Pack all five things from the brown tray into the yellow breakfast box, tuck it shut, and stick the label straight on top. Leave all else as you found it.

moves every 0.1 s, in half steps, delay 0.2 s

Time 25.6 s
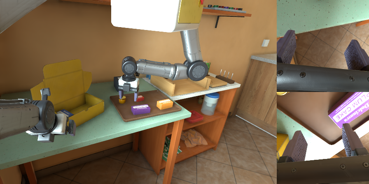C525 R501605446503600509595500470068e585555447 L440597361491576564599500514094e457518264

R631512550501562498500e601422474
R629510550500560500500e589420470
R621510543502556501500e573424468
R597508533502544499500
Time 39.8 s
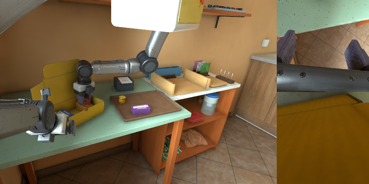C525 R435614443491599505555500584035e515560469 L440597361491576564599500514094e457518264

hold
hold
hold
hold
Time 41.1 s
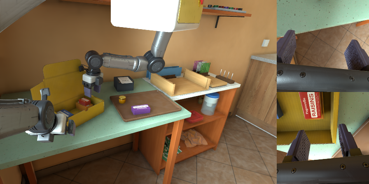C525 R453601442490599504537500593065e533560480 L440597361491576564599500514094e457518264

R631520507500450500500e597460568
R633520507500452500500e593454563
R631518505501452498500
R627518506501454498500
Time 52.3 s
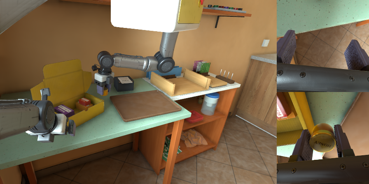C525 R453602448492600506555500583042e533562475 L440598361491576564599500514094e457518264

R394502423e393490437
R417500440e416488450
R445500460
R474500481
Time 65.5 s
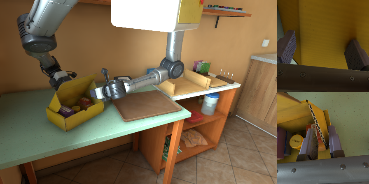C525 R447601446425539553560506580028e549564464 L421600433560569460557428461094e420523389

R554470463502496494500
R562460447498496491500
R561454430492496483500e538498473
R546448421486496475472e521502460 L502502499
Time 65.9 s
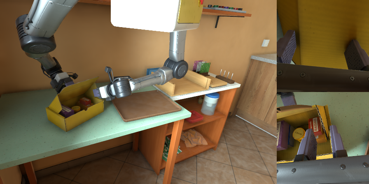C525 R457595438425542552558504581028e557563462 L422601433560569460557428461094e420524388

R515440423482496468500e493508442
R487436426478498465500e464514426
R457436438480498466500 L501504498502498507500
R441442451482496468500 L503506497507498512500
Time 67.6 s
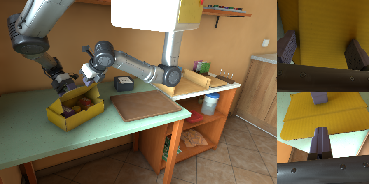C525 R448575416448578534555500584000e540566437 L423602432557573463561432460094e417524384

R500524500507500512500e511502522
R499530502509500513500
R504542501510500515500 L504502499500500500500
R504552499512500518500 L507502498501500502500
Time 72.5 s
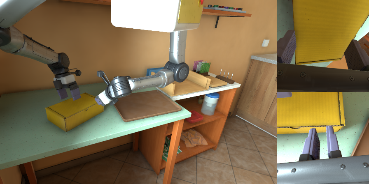C525 R462601432440563550544474586026e555564458 L424600424524597494585476453094e401513357

R555504625534484459500e529470593 L534500377538460504500
R556504629534484458500e527464592 L533500372538460504500
R557504625534486458500e526460588 L532498374538462506500
R556504627534486459500e522454585 L530498374538460506500
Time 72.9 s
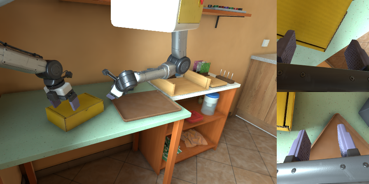C525 R473602458453565559522443579056e561558478 L431600399516595526596490475094e403514320

R554504622533486461500e522452581 L527498377538460506500
R549502609528488464500 L524498388531466507500
R541502592525490469500 L520500404528472505500
R532500579521490475500 L515500421526474505500
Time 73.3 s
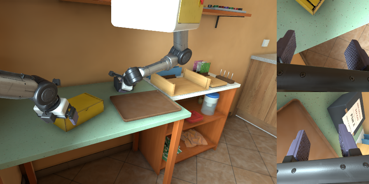C525 R484603483464562570496424565056e565548494 L437599374501586552600498500094e421512285

R526502563518492478500 L512500433520478503500
R521502545512494485500 L509500451514486504500
R510500524 L502500476
L500500494
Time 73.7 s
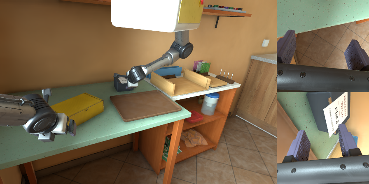C525 R490603497469557576480418554056e567543501 L440599360491577563599500515094e436509270

hold
hold
hold
hold
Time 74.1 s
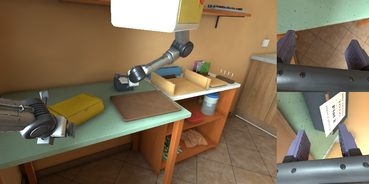C525 R490603498469557576479418553056e568542502 L440598359490577563599500516094e437508269

R498500499
hold
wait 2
R493502517501502498500
R489506532
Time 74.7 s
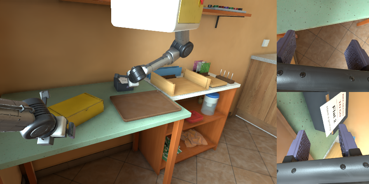C525 R490603498469557576479418553056e568542502 L440599359490577563599500516094e437509269

R485504541 L500500500
R485502541
R486502536
R488502530500500500460
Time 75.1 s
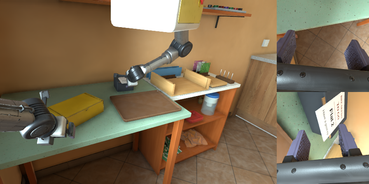C525 R488603504470557576479418553056e566541504 L440599359490577563599500516094e437509269

R493500519500500500460
R498498508500500500460
hold
R500500500500500500460
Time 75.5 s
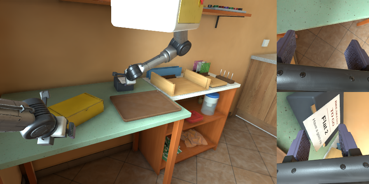C525 R486604509470557576479418553054e565540505 L440599359490577563599500516094e437509269

R500500500500500500460
hold
hold
hold
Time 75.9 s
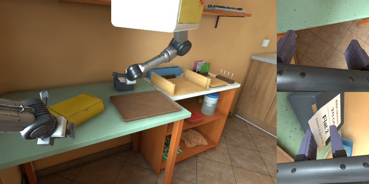C525 R486604509470557576479418553018e565540505 L440599359490577563599500516094e437509269

hold
hold
hold
hold
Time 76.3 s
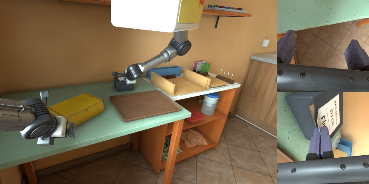C525 R486604509470557577479418553000e565540505 L440599359490577563599500516094e437509269

R502484494e499492510
R503466490
R506452485
R507448483
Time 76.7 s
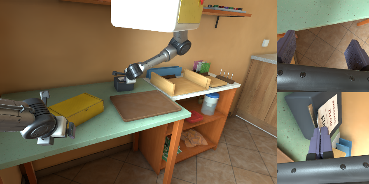C525 R486600508470557576479418553000e565539507 L440599359490577563599500516094e437509269

R510442478
R509440467
R497446449500498500500
R477458432500492500500
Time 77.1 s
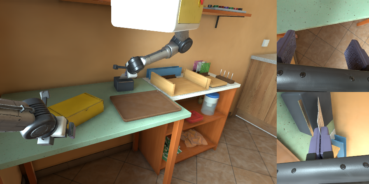C525 R488590504470557576479418553000e567536508 L440599359490577563599500516094e437509269

R451476414500484500500e459544468
R431494402500476500500e443552459
R418502397500474500500e432558452
R417504394499474502500e428556445
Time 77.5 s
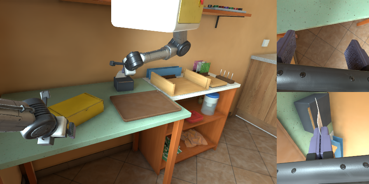C525 R480583487463558573473418551000e561544503 L440599359490577563599500516094e437509269

R417504394499474502500e426550445
R419504395500474500500e425542442
R419504395500474500500e423538442
R419504393500474500500e423532440
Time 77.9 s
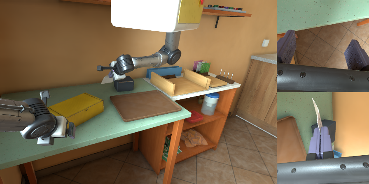C525 R463584465450557565465418545000e546554491 L440599359490577563599500516094e437509269

R419506393500474500500e423526440
R419504395500474500500e423518440
R420504397500474500500e425512440
R427502403500476500500e430508444
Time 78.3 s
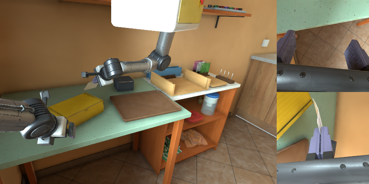C525 R448585446440557556458418539000e534559481 L440599359490577563599500516094e437509269

R444504423498480499500e448504457
R461502446498486499500
R480502474
hold
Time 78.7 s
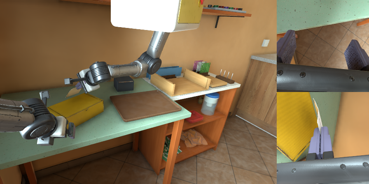C525 R435585427432557546452418532000e520561469 L440599359490577563599500516094e437509269

R500502500500498500500
hold
hold
R502514501
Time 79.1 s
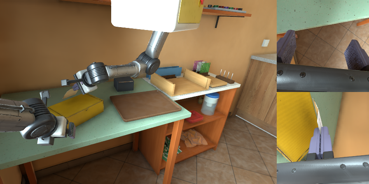C525 R433586425431557545452418531000e517561467 L440599359490577563599500516094e437509269

R504526499
R507534496500502500500
R510532492
R513530491
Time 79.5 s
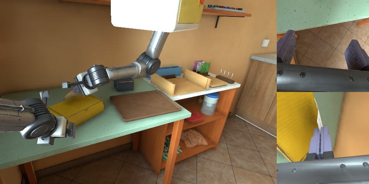C525 R434589425431557545452418531000e518561467 L440599359490577563599500516094e437509269

R517530490
R515530490
R513530491
R508530494
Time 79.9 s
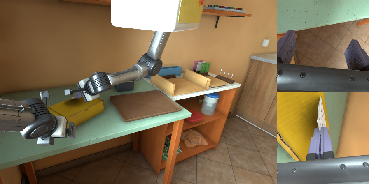C525 R436595423432557545452418531000e520562465 L440599359490577563599500516094e437509269

R507532496
R507532496
R505530495e499500498
R502520499
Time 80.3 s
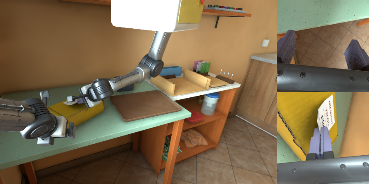C525 R438603422432557545452418531000e522563463 L440599359490577563599500516094e437509269

R500506500500500500514
R500500500
R500498500
hold
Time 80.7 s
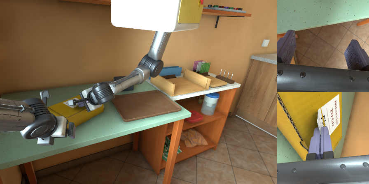C525 R439605422431557545452418531000e522563463 L440599359490577563599500516094e437509269

R500498500
hold
hold
hold
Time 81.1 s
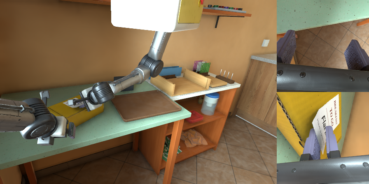C525 R439605422432557545452418531014e522563463 L440599359490577563599500516094e437509269

hold
R503496497
R508492494
R518492488
R525496484498500499500
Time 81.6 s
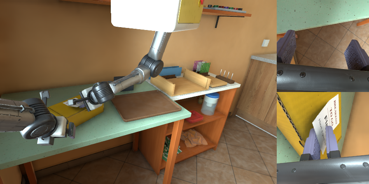C525 R439604422432557545452418531014e522563463 L440599359490577563599500516094e437509269

R523496485497500497500
R510494492494500492486
R490490506491500487500
R474494518490500485500
